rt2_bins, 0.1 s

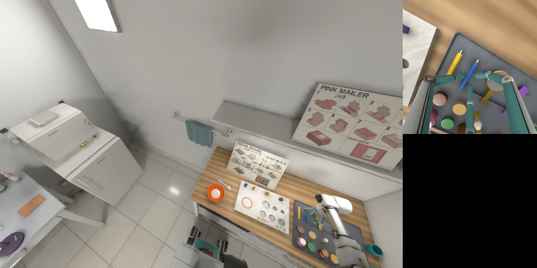R 531 -629 37, 0 0 -100, -9 -100 0, 30, tips 0 -21 200, 18 11 200, -19 11 200. Base. Camera 54 16 1163, 62 25 -74, 36 -93 -1

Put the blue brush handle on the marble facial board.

0 128 129 124 128 128 128 211 128 128 128 128 128 128 128 128 128 128 128 128
